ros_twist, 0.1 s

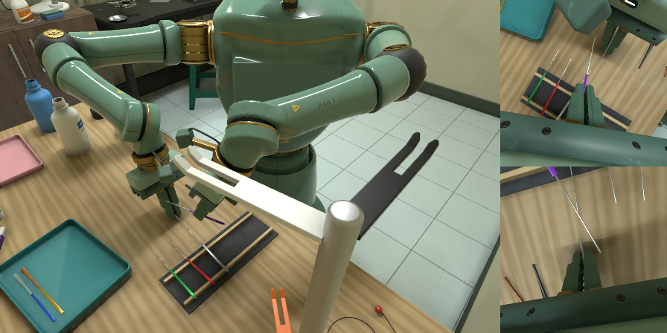R 533 -244 14, 17 19 -97, 74 -67 0, 4. L 595 -164 88, -2 -45 -89, -90 39 -18, 3. Camera 984 -57 534, -76 -3 -65, -4 100 0

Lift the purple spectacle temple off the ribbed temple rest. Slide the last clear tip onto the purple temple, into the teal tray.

right_twist: {linear: {x: 0.001, y: -0.004, z: 0.110}, angular: {x: 0.00, y: 0.00, z: 0.00}}
right_gripper: {position: 0.000}
left_twist: {linear: {x: 0.000, y: 0.000, z: 0.000}, angular: {x: 0.00, y: 0.00, z: 0.00}}
left_gripper: {position: 0.000}
